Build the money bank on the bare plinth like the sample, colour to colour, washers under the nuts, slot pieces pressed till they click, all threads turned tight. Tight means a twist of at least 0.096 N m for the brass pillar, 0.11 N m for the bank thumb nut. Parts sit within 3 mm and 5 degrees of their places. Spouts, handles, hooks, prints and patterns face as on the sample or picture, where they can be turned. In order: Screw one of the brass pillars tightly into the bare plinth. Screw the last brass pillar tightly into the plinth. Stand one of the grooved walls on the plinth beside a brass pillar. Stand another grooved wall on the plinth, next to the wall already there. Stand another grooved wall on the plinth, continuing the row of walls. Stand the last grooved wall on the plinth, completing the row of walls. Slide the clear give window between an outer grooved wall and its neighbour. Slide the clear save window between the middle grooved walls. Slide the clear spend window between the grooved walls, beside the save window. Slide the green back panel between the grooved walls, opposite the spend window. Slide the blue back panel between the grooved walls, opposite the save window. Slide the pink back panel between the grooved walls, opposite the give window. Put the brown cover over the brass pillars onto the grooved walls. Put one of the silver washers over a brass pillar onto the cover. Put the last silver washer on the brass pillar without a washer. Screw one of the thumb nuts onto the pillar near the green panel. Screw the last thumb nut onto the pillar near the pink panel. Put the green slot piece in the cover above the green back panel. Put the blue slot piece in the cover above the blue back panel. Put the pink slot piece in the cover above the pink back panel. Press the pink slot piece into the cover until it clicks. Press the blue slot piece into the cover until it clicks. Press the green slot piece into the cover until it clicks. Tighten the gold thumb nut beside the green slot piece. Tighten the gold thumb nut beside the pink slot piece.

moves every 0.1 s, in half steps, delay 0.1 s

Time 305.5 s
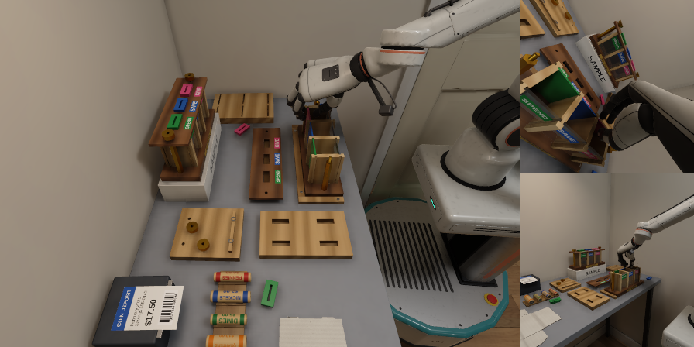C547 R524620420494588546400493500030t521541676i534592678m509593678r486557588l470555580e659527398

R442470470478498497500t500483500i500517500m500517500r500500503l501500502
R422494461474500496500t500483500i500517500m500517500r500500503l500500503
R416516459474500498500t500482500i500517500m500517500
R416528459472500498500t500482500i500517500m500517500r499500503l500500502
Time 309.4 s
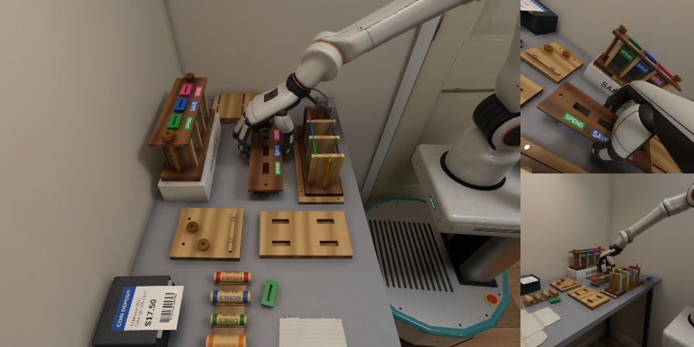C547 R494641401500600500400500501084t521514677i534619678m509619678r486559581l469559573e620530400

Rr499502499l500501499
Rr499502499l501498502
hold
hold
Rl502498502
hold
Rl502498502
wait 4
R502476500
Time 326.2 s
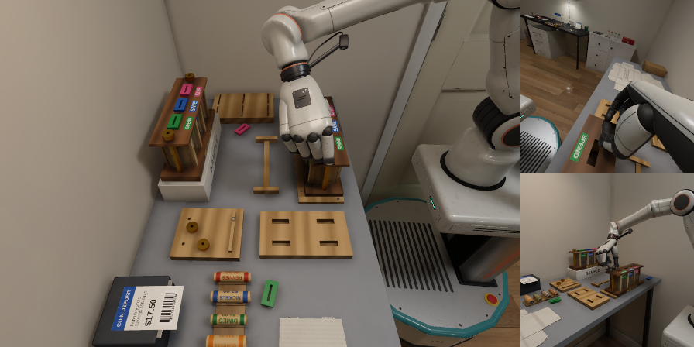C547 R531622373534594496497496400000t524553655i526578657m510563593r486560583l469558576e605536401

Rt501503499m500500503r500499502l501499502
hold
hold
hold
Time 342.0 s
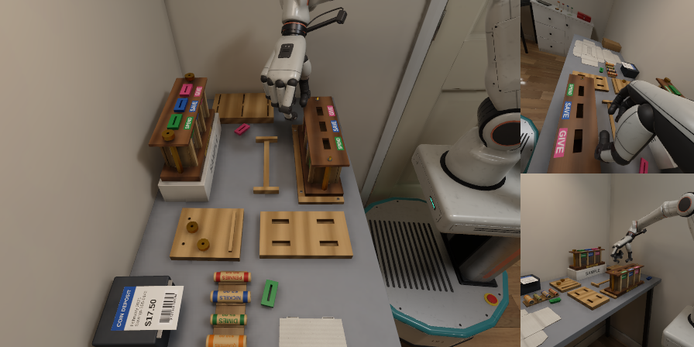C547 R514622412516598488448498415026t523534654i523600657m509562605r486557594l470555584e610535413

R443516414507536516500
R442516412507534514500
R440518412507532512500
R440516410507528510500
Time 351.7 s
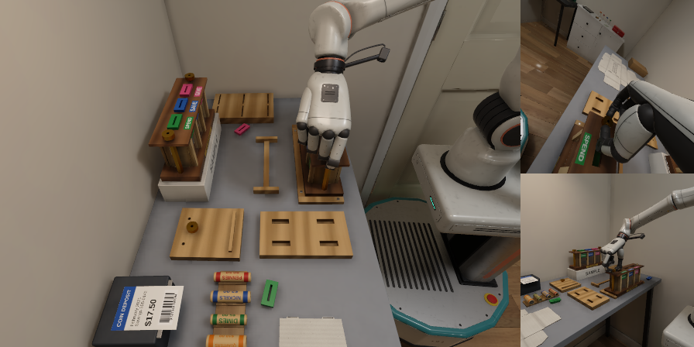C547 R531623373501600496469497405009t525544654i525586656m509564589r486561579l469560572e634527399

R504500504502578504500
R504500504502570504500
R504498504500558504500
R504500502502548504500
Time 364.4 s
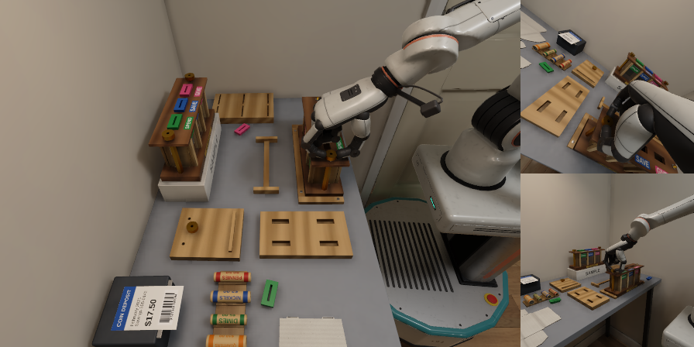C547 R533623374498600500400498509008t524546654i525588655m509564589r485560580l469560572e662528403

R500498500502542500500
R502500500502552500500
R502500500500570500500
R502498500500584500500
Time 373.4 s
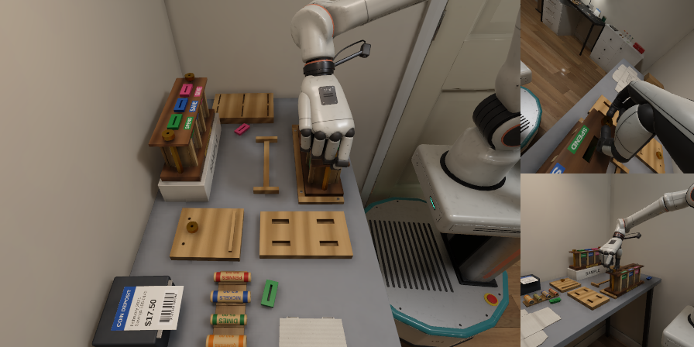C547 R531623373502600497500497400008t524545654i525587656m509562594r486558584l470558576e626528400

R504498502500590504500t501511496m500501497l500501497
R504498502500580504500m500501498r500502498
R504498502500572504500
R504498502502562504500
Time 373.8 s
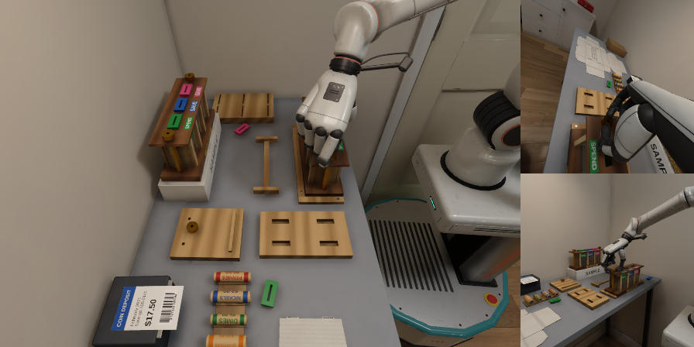C547 R531623373500600497440497420008t524545654i525587656m509563590r486559580l469559573e647526398

R504498500502550504500m500501499r499502499
R504498500502544502500
R504498500502542502500
R502500500502542502500
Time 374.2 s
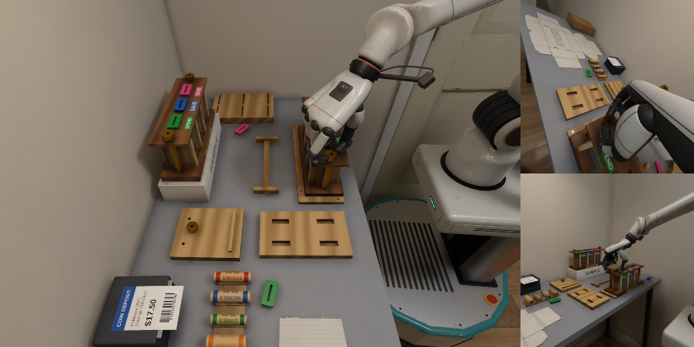C547 R532623374498600498412498452009t524545654i525587656m509564589r485561580l469559572e658527398

R502500500502540502500
R502498500500536502500
R502498500500534500500
R502500500502534500500
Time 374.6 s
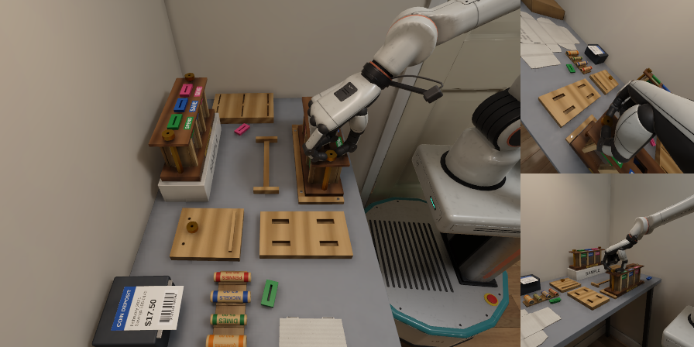C547 R532623374498600499402497479009t524545654i525587656m509564589r485561580l469559572e663527400

R502500500502534500500
R502498500502536500500
R502500500502540500500
R502500500502542500500
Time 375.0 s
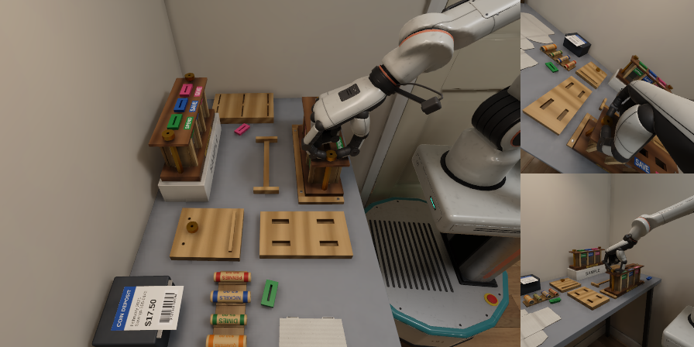C547 R532623374498600500400498502009t524545654i525587656m509564589r485561580l469559572e663528402

R502498500502542500500
R502498500502540500500
R502500500502552500500
R502500500502572500500
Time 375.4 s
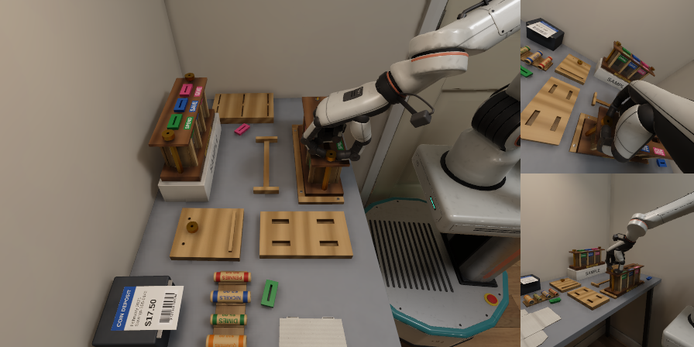C547 R533623374498600501406498534008t524545654i525587656m509564589r485561580l469559572e658527403

R502498498502586500500
R502498498502592498500
R502500498502594498500
R500500498502598498500
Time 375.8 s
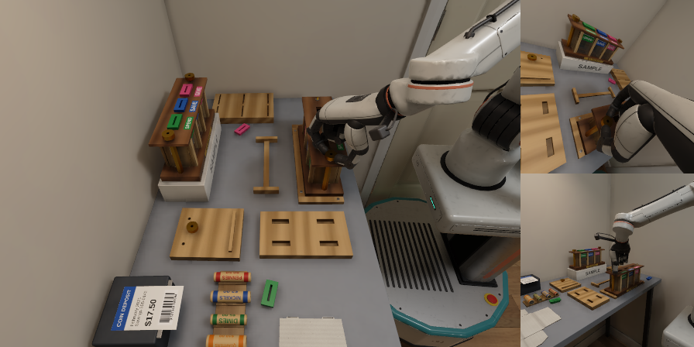C547 R533623374498600503447497585009t524545654i525587656m509564589r485561580l469559572e639526394

R500500498500600498500
R500500498500600496500
R500500500500600496500
R500500500500602498500
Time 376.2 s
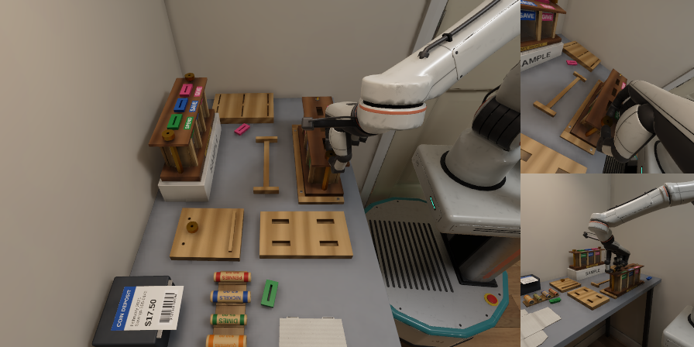C547 R534623373501600504520496598009t524545654i525587656m509564589r485561580l469559572e617532383

R500500500498600498500
R500500500498600498500
R500500500498600498500
R498500502498600500500
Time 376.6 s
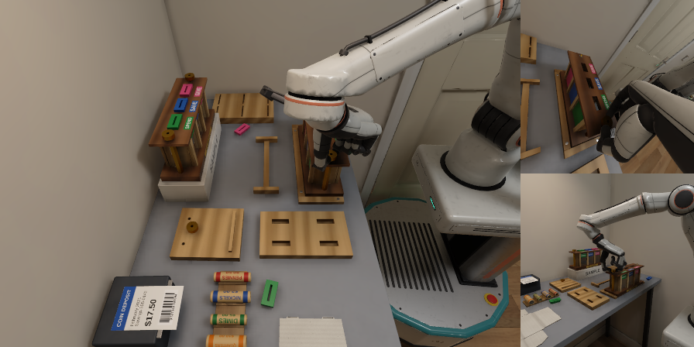C547 R533623372503600503582496557009t524545654i525587656m509564589r485561580l469559572e601540383

R500498502498598500500
R500498502498588500500
R500498502496574500500
R502498502496554502500
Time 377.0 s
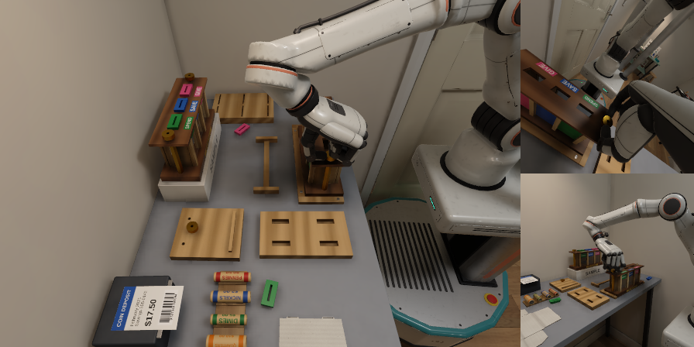C547 R533624372504600501600496491009t524545654i525587656m509564589r485561580l469559572e597541390

R502498502498534502500
R502498502498516500500
hold
R502498502498500502500
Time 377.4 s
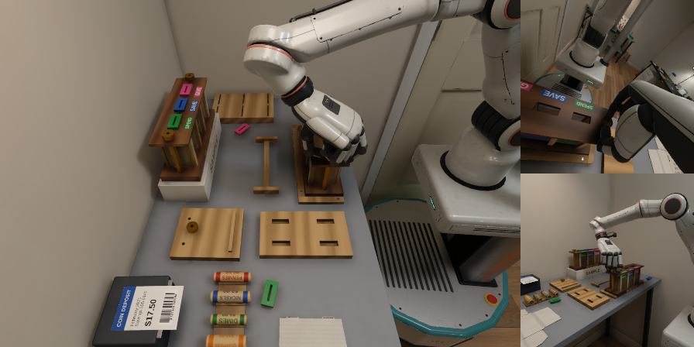C547 R532624372505600499595495469009t524545654i525587656m509564589r485561580l469559572e597541392

hold
Rt502509497i501492497
Rt501505498i500496498
R504498502500502500500t500501500i500499500
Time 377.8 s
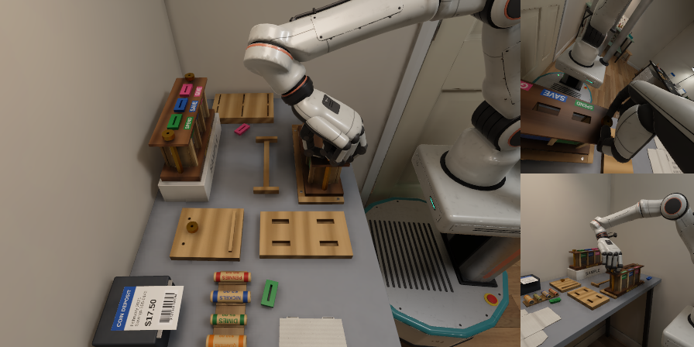C547 R532623372504600499595496470009t524545654i525587656m509564589r485561580l469559572e598540392

Rt500499500i501500500
Rt500499500i500501500
Rt500499500i500502500
Rt500498500i499503500
R502500500500498502500t500493501i499507500m500499504r500499502l500499502
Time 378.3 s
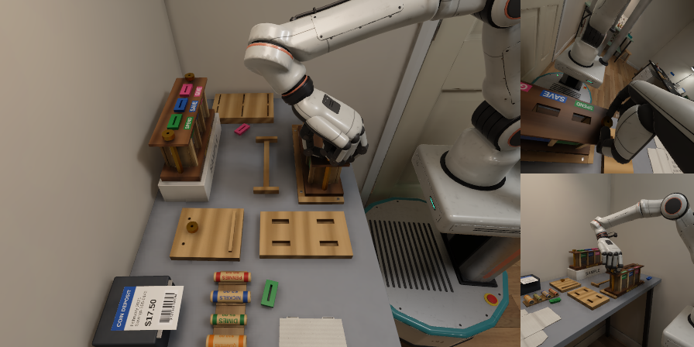C547 R533623372504600499595496469012t524542654i525589656m509564589r485561580l469559572e598540392

R502498500500484502500t500493500m500498509r500500505l501496504
R504498500500466500500t500497500m500497511r500498505l501497507
R504498502500450500500m500499510r500497509l501499504
R504498502500434500500m499500507r500498507l501500503
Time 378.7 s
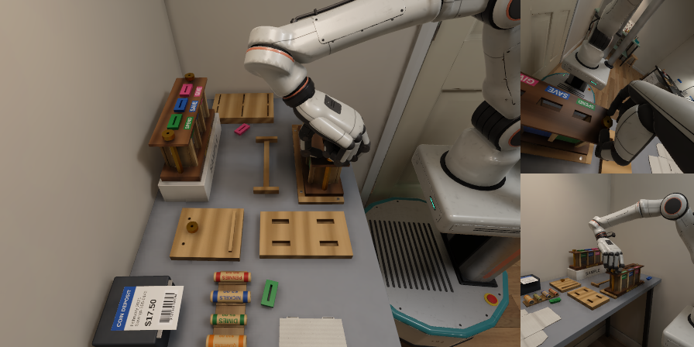C547 R533624372504600499600496492020t524537655i524596656m509561601r486558587l469556579e597541389

R504498502502418500500r500501505l501500502
R506500500502406500500r500500503l501500502
R506500502504402500500l500500502
R504498504504400500500m500500501r500499502l500500502
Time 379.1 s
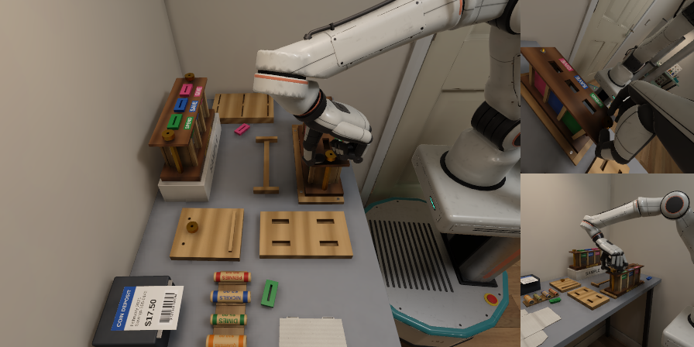C547 R533624372503600500587497548020t524537655i524596656m508561605r486558592l470556581e603539383

R504496504502402500500l500500503
R504496504502402500500
R502496504502402500500l501500502
R502498504502402502500
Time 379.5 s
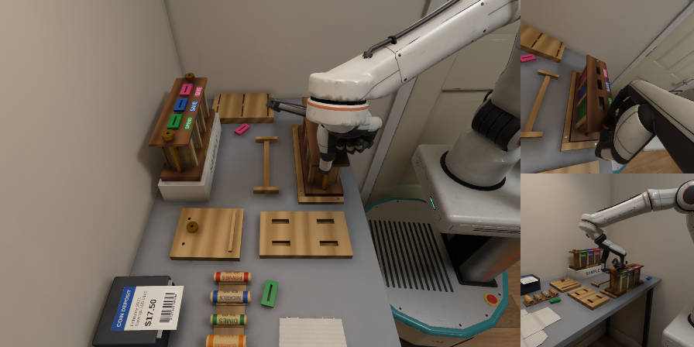C547 R533624373503600503521497598020t524537655i524596656m508561605r486557594l469556584e619531384

R502498504502402502500
R502496504500402502500
R502496504500402502500
R502496504500404502500
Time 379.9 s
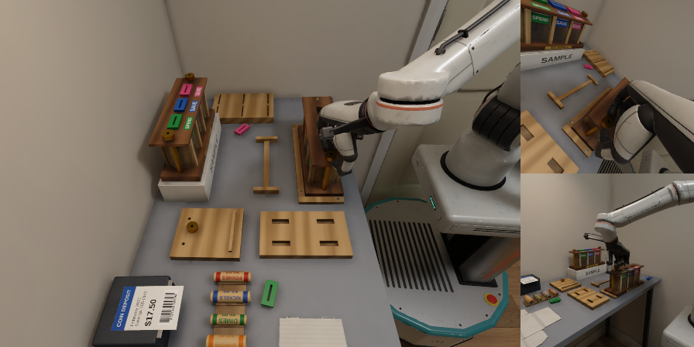C547 R533624374501600504458497590020t524537655i524596656m508561605r486557594l470556585e639526394

R500498504498404504500
R500498502498410504500
R500496502498428504500
R500496502498444504500
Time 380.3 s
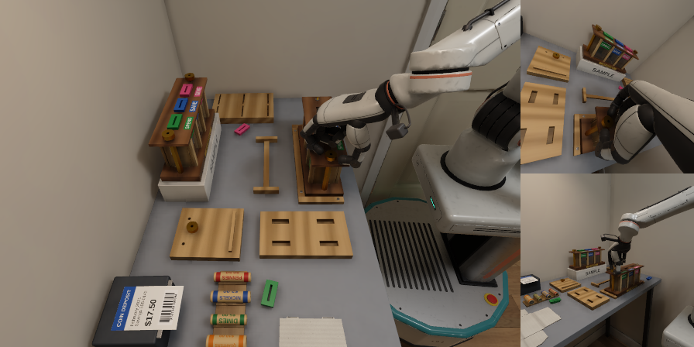C547 R533624374499600503409498542020t524537655i524596656m508561605r486557594l470556585e657527402

R500498502498452502500
R500498502498454502500
R500496502498458502500
R500496502498464502500
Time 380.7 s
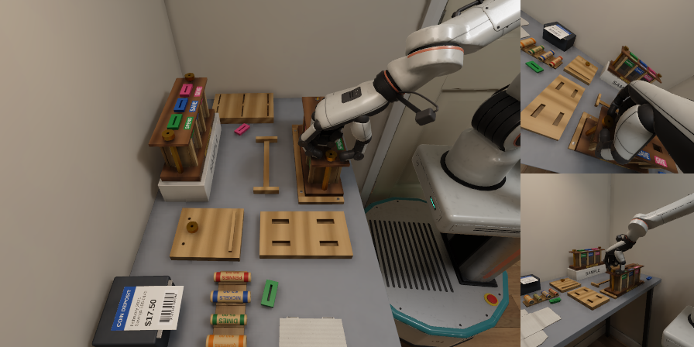C547 R533624374498600501400498506020t524537655i524596656m508561605r486557594l470556585e663528402

R498498502498466502500
R498498502498466502500
R498498502498466502500
R498498502498466500500
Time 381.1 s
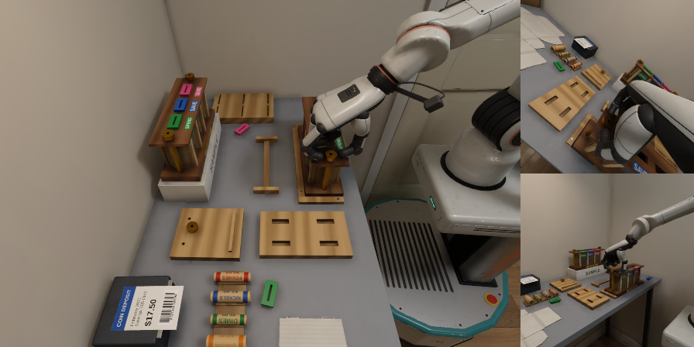C547 R532623374497600500403497476020t524537655i524596656m508561605r486557594l470556585e663527400

R498500502498464500500
R498500502498462500500
R500498502498462500500
R500498500498464500500
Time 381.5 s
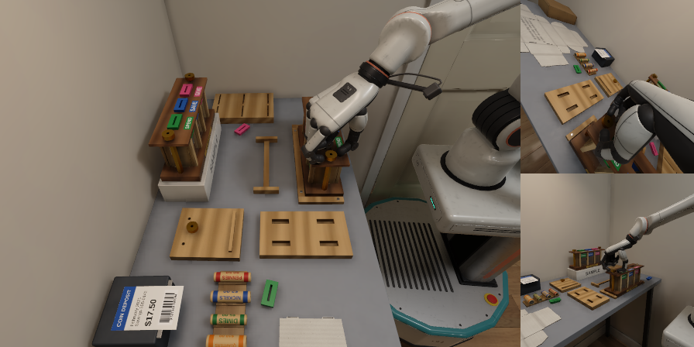C547 R532623374497600499412498453020t524537655i524596656m508561605r486557594l470556585e658527398

R500500500498460500500
R498500500498450500500
R498500500500444500500
R500500500500440498500
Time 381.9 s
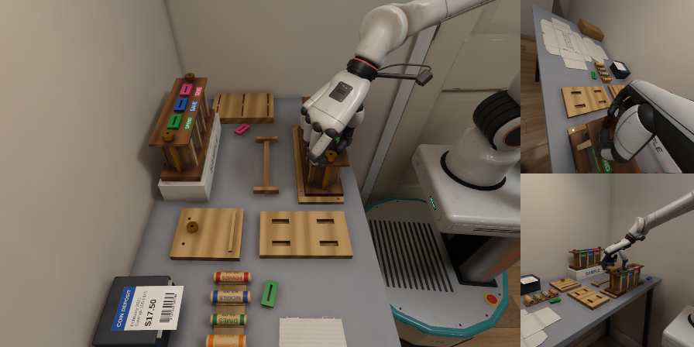C547 R531623373497600498433497426020t524537655i524596656m508561605r486557594l470556585e648526398

R500500500500428498500
R500500500498416498500
R500500498498410496500
R502502498500408496500
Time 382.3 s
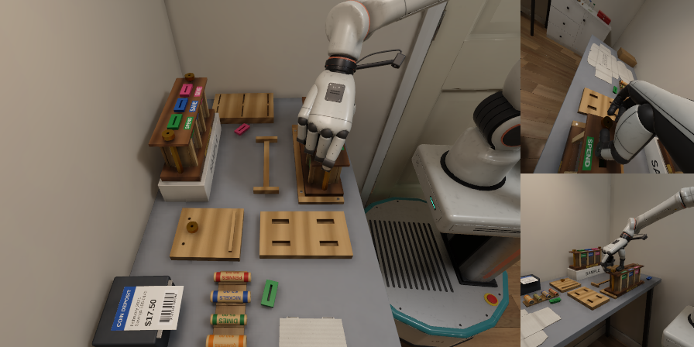C547 R531623373498600497494496400020t524537655i524596656m508561605r486557594l470556585e628528400

R502502498500424496500
R502500500500448496500
R502500502502474496500
R502500502502492496500
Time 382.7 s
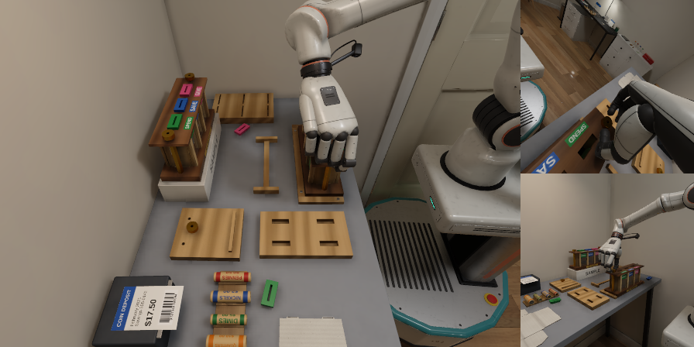C547 R531623372500600496534496406020t524537655i524596656m508561605r486557594l470556585e615532400

hold
hold
hold
hold
hold
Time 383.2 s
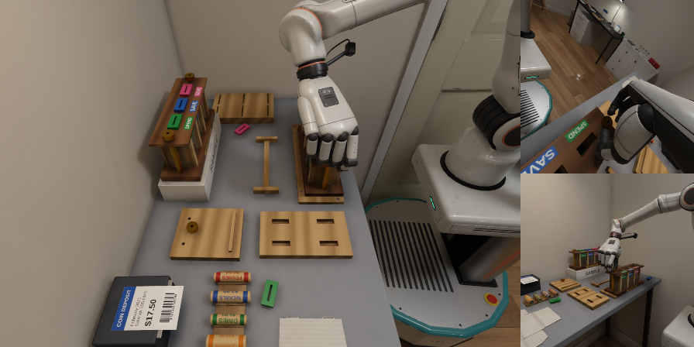C547 R532623372501600497535497407020t524537655i524596656m508561605r486557594l470556585e614532400

R504500500
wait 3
Rt501505500i500495500
R502498500500502500500t501510500i501490500
Rt500501499i500499499
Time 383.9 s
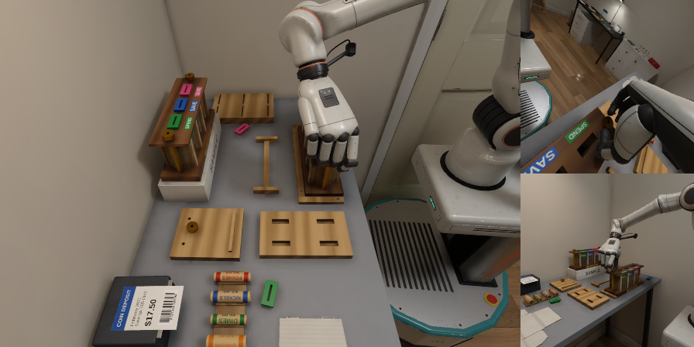C547 R532624372501600497535497406013t524542655i524591657m508561605r486557594l470556585e614532400

Rt500502498i500498498m500501498r500500498l500500498
Rt501506497i501495497m500500495r500500496l501500496
R502498502500502500500t501510497i501491497r500500496l501501496
R502498502500512500500m500500495r500500496l501501496
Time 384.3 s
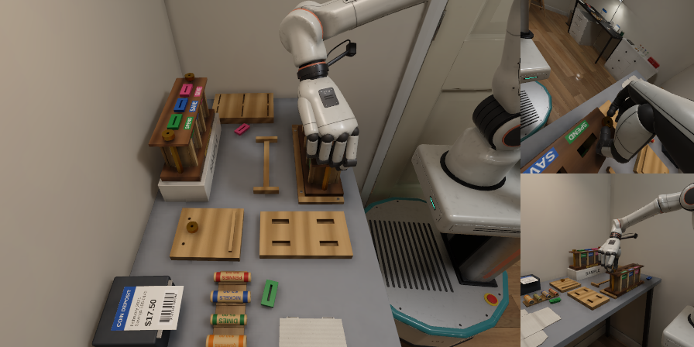C547 R532624372502600497534496406009t524544653i525588655m509561601r486557590l470556581e614532400

R502498500500526500500t501510497i501492498m500500496r500500496l501501496
R502498500500544502500t501510497m500500496r500501496
R502498502500562502500i501492497m500500496r500501496l500501497
R502498502500580502500m501500496r500501496l500501497
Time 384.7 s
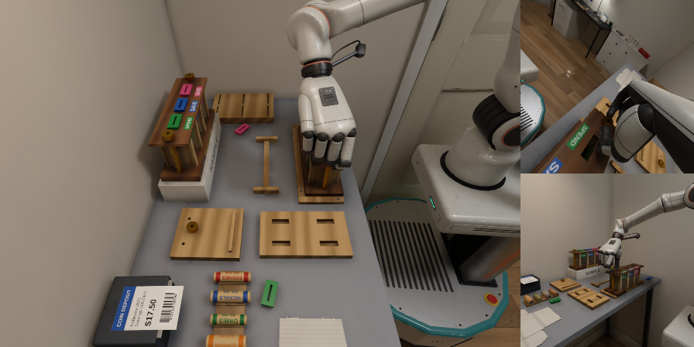C547 R531624373501600497509497400008t525545654i525587655m509561596r486558586l470557577e623529400

R502498502500590502500t501510496m501500496r500501496l500501497
R504498502500586504500m500501496r499501496l500501497
R504498502500578504500
R504498502500568504500m500502498r499502498
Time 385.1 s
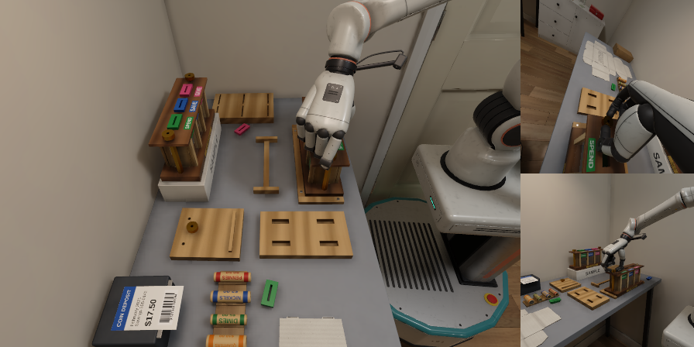C547 R532624373500600497448497415008t525545654i525587655m509562591r486559581l469559573e644526398

R502498502502558504500
R502498500502548502500
R504498500502544502500
R502500502502542502500
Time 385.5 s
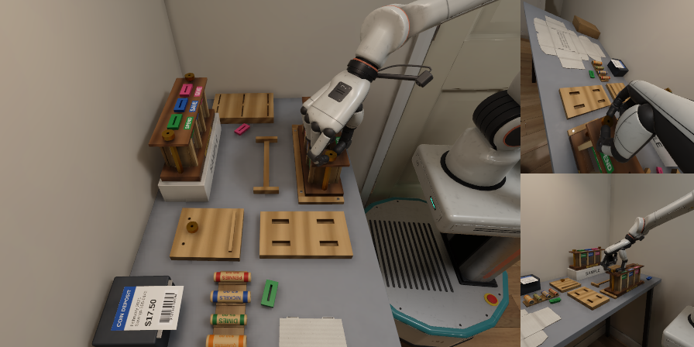C547 R532624374499600498417498444009t525545654i525587655m509564589r485560580l469559573e657527398

R502500500502540502500
R502498500502536502500
R502498500502534502500
R502500500502534500500
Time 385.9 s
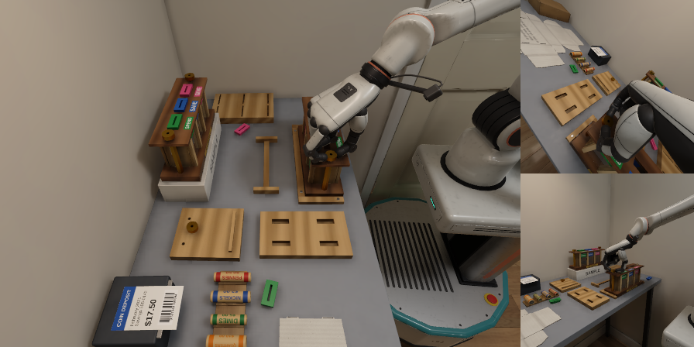C547 R532624374497600499404497471009t525545654i525587655m509564589r485560580l469559573e662527400

R502500500500534500500
R502498502500534500500
R502500502502536500500
R502500500502538500500
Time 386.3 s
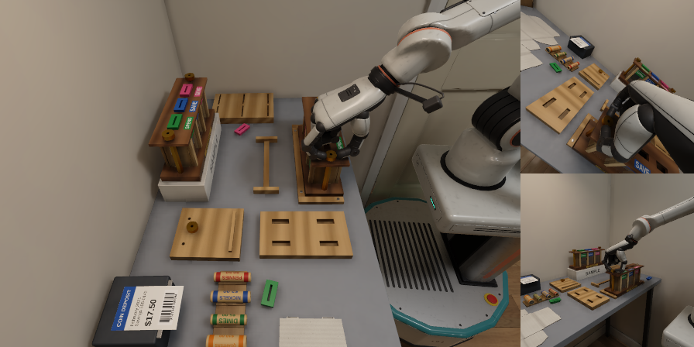C547 R532624374497600499400497497009t525545654i525588655m509564589r485560580l469559573e663528402

R502498500502540500500
R502500500502540498500
R502500500502540498500
R502500500502556500500
